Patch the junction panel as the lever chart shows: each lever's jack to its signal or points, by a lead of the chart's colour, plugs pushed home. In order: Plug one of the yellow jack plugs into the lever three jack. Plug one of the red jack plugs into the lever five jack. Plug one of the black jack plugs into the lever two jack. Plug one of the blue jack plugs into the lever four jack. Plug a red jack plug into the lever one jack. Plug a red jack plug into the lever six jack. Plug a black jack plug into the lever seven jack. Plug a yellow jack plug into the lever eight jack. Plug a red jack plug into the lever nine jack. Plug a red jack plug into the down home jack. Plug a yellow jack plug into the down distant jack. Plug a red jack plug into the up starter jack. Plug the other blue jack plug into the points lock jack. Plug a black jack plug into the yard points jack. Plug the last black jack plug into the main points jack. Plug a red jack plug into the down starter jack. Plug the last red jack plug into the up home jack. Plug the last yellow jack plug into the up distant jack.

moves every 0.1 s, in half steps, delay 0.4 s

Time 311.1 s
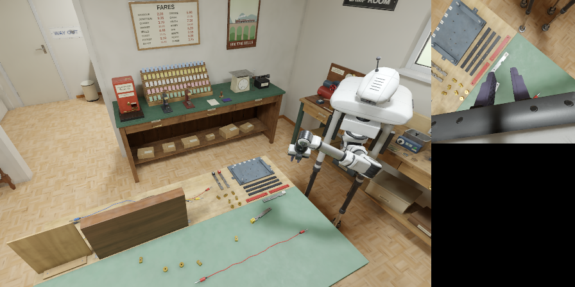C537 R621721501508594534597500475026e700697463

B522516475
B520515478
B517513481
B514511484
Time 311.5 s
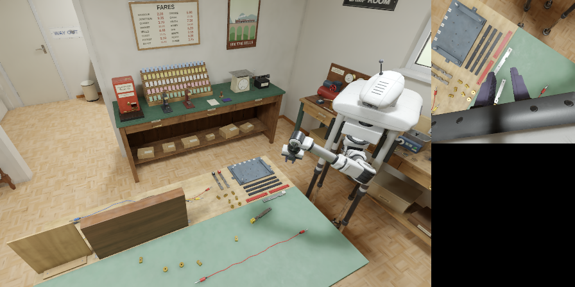C537 R613721499512594533594500466026e687697454

B511509488
B508506491
B505504494
hold
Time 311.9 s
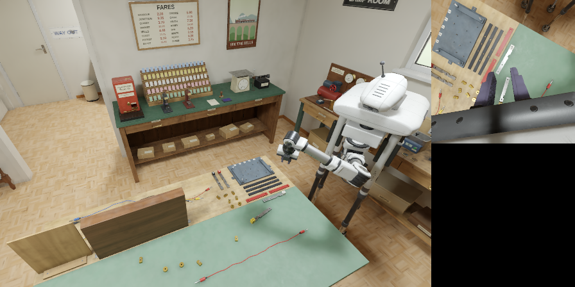C537 R607721498514594532592500460026e678697448

hold
hold
R504512490503504499518
R508530479504508498500e517510487
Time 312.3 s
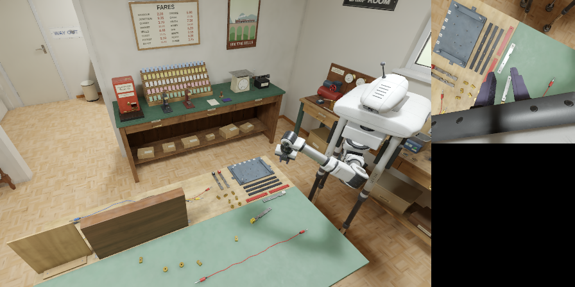C537 R605721498514594532591500458026e674697446

R517556461508514495500e527516479
R526574448511520493500e534520477
R530588438515524491500e532530475
R530594434514526490500e529524480
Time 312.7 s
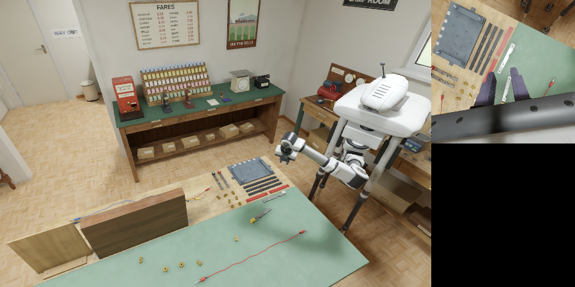C537 R606722497515593533590501456026e674698446

R531594432514526490500e522508488
R531594432512526489500e515512491
R531594432512524489500e504518493
R530596434512526489500e494516498
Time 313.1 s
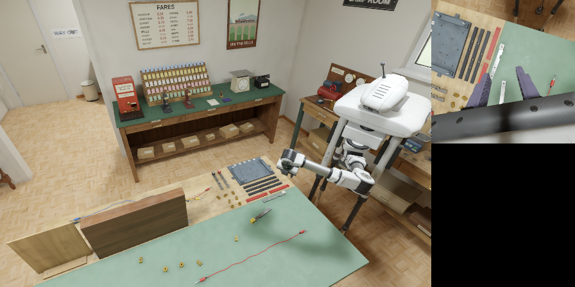C537 R611739486526589538582500443044e681702441

R530596434510526488500e486512503
R530594434509526486500e477516507
R531594432509526486500e476536504
R531596432509524486500e477554502
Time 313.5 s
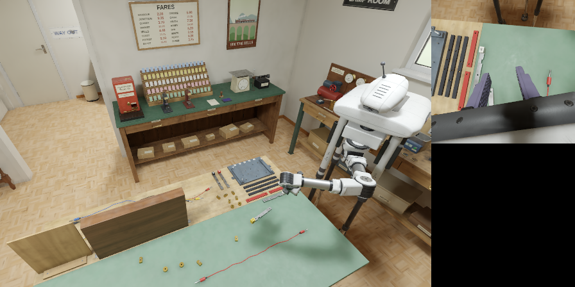C537 R618759471540582540571500429044e684706438

R531596432506522490500
R531594432503518492500
R529586440500514496500
R523576448500510500500
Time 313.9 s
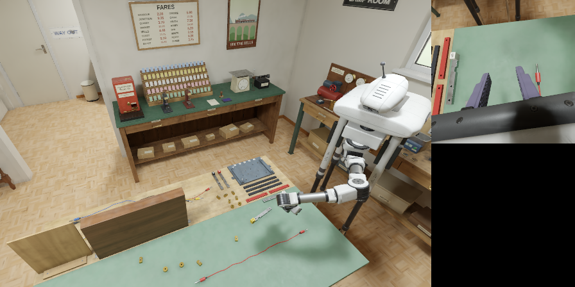C537 R625779457555575538556500417044e680711439

R516554463499506502500
R511532476
R505514489498502499500
hold
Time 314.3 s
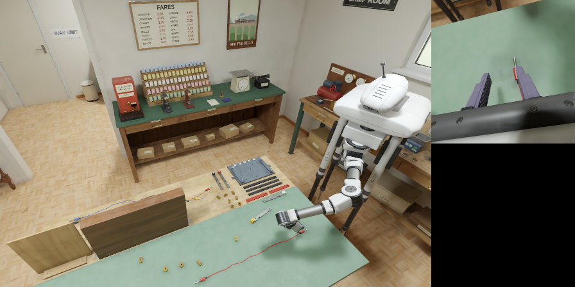C537 R632798444563570533546500411044e677723439

hold
hold
hold
R500500500500500500479
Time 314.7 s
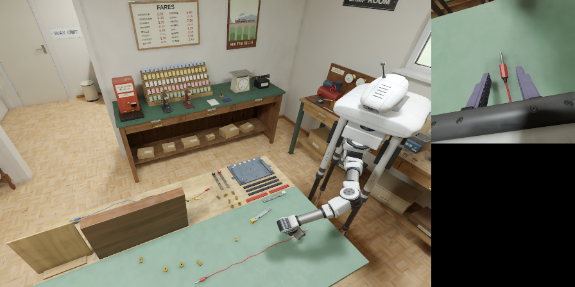C537 R634804439564570531544500410044e677728439

R502502501
R505506503
R507508504
R508508503499500502500
R508506503
R508506503
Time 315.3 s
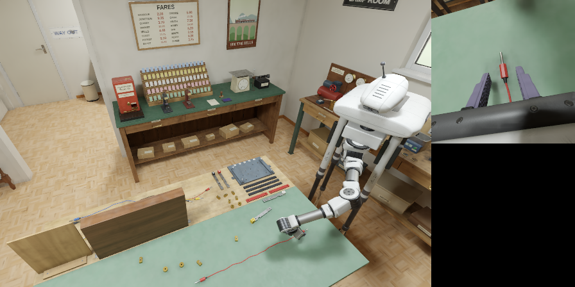C537 R634804439564570531544500410044e677728439

R507506504
R507506504
R503508502
R502512501
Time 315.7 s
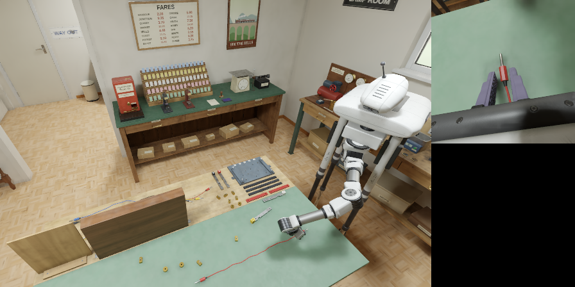C537 R635805440564571530544500410023e679728439

R500512500
R500512500
R498512499
R500512500
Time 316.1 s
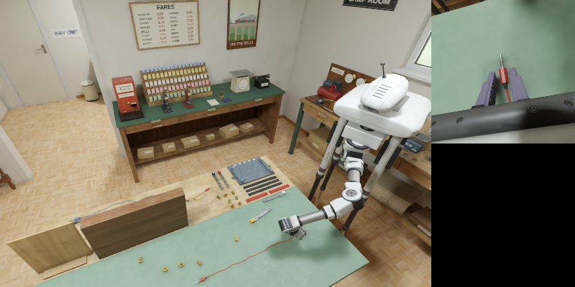C537 R637807441564571530544500410023e680729438

R500500500
hold
hold
hold
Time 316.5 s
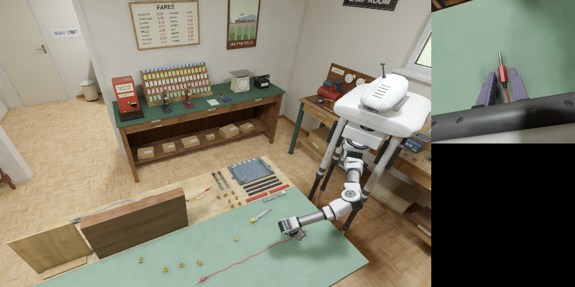C537 R637809441564571531544500410023e679731438

hold
hold
R498500499500500500477
hold
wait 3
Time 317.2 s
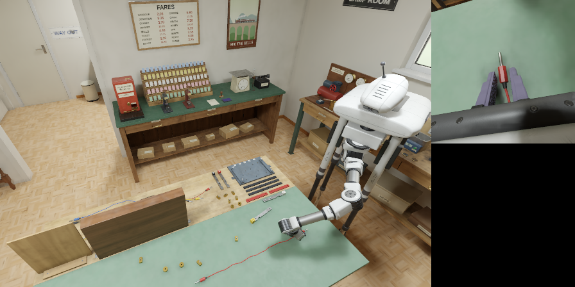C537 R637809441564571530544500410023e680731438

hold
hold
hold
hold
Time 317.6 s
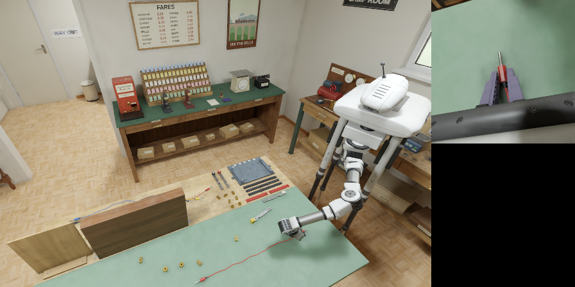C537 R636809440564571530544500410015e679731439

hold
R500480500
R500456500
R502422501502494501500
R506394502503486499500
R511374505502468497500e541424488
R516368508503452495500e550408492
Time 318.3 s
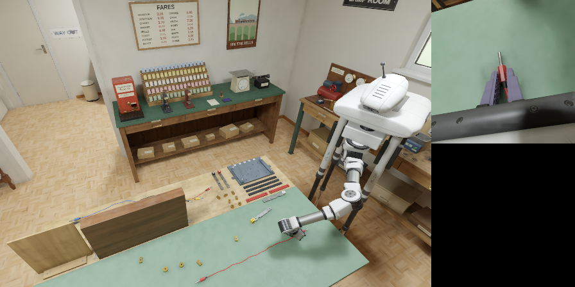C537 R636808441564571530544500410013e680730438

R518366509505444496500e564412493
R520366510505440496500e574422495
R520366510505440496500e581428499
R517366511507440497500e591440503
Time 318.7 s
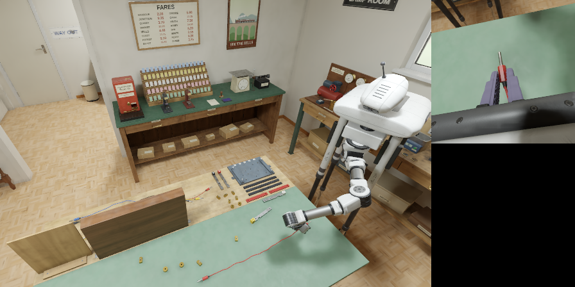C537 R637788441560571538554500416013e686718436

R517366511508442498500e589442509
R518366509509444496500e585452511
R518366509512448496500e582474509
R518366509514454497500e579494505
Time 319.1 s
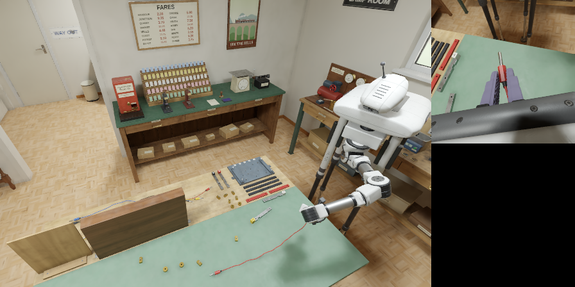C537 R641763443543569558580500440013e701700435

R519366507515458498500e569506503
R517364506517460499500e560512503
R516364508521464501500e550502508
R516362508521468504500e539502506
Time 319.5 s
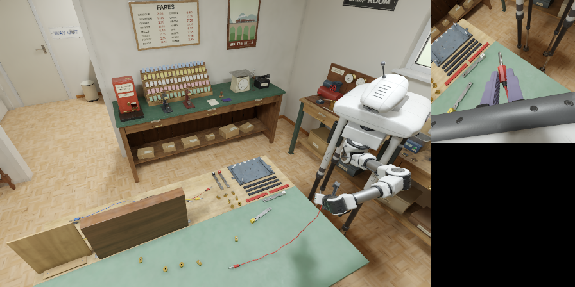C537 R645731446513565575598500482013e719690437

R516362508521470504500e530504505
R517362506523472505500e522506502
R516362505526476507500e512506500
R516362505526478507500e507494504
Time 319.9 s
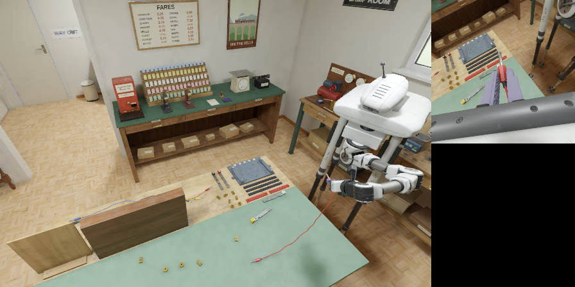C537 R648703447491556582599500511013e732690438

R515362507525480509500e501496503
R515360507524478511500e500490504
R516360505526478512500e495488504
R516362505526480512500e495480508
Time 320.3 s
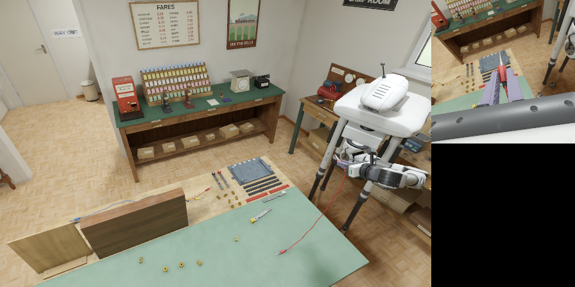C537 R652674449472542586595501531013e737690439

R514374504523482512500e490484505
R512392503519484512500e488486504
R509422501514488509500
R504450500508492505500
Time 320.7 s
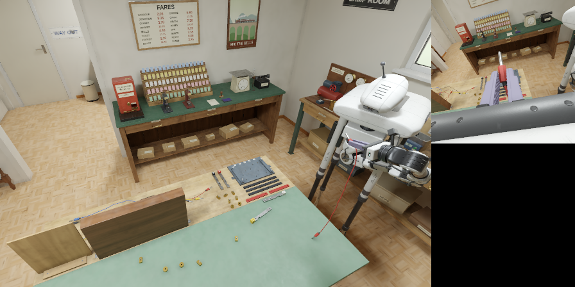C537 R655645451456526586589501545013e737687441

R500476500505496503500
hold
hold
hold
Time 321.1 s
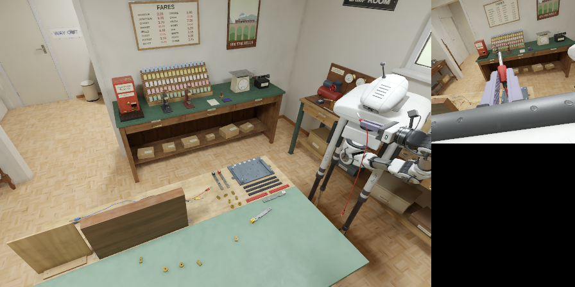C537 R657622452446512583584501555013e735683442

hold
hold
hold
hold
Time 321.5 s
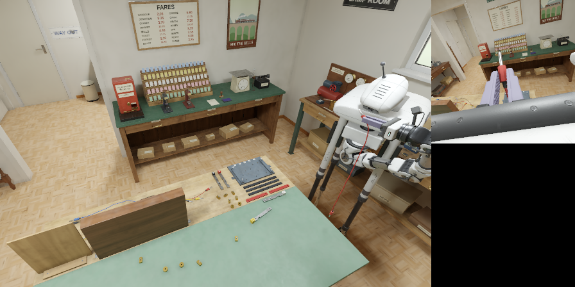C537 R657619452444509582583501556013e735682443

hold
hold
B498499502
B496497505
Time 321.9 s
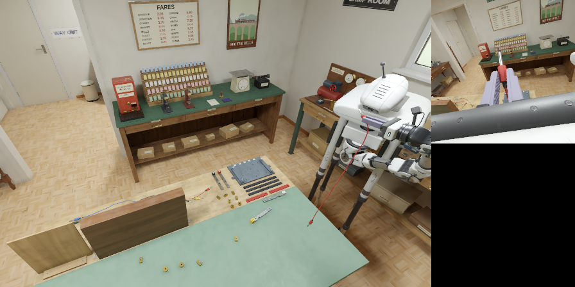C537 R657619452444509582583501556013e735682443

B493494509
B490491512
B486489515
B483487519
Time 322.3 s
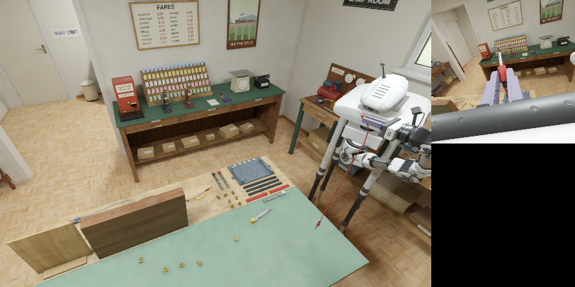C537 R657619452444509582583501556013e735682443

B481485522
B479483525
B476480528
B473478532
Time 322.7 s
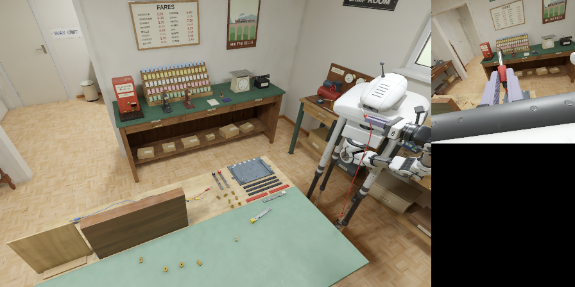C537 R662619454441509580581500559013e739682447

B470476535
B468474538
B465471541
B463469543
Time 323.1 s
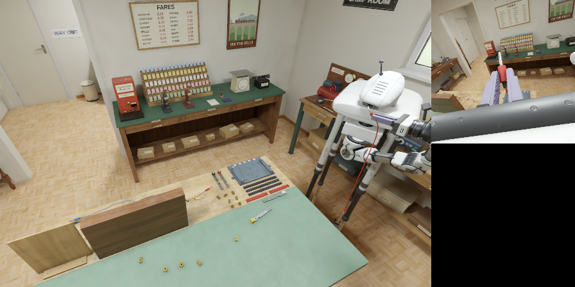C537 R671619458436509576576500565013e749682458

B461467546
B459465549
B457464551
B456462553
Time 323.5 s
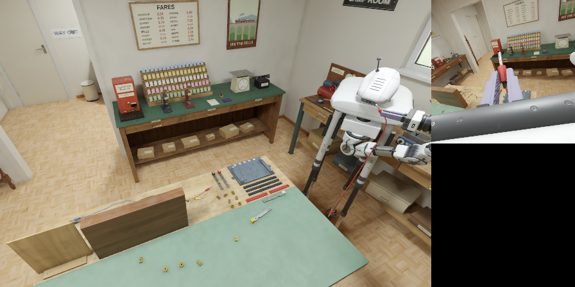C537 R685619466427509568569501573013e762682474

B454460556
B452458558
B450457560
B449456562
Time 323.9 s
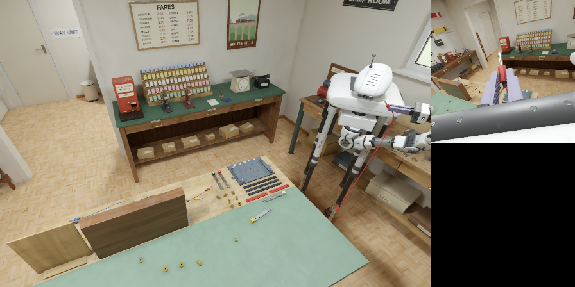C537 R701619479419509557558501582013e776682498

B447455563
B446454564
B445452566
B445451568
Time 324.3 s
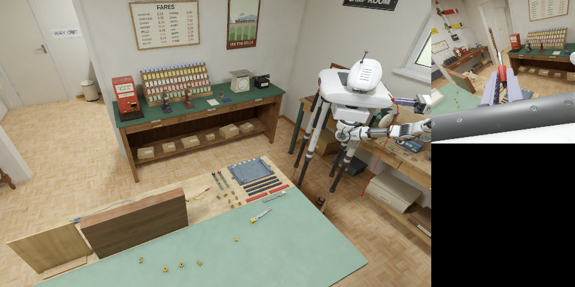C537 R715619495411509545545501589013e788682529

B444450569
B443450569
R500500500 B442450569
B442449570
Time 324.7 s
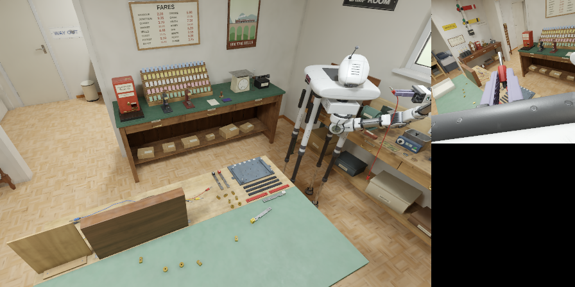C537 R732619521404509525525501597013e796682565

B442448571
B441448571
B441449571
B442449571
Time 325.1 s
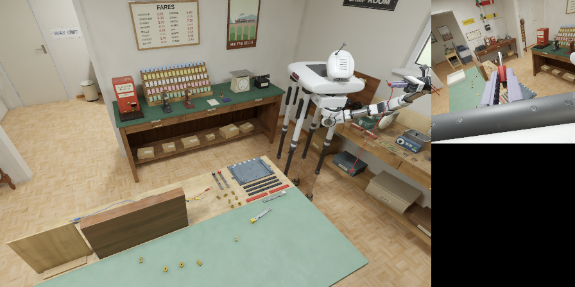C537 R742619548401509505505501600013e796682604

B442449571
B442449570
B443450569
B443450568
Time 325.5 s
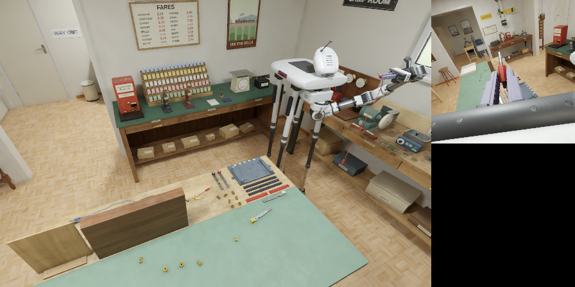C537 R746619578402509484484501599013e787682644

B444451568
B445452567
B446453565
B447454563
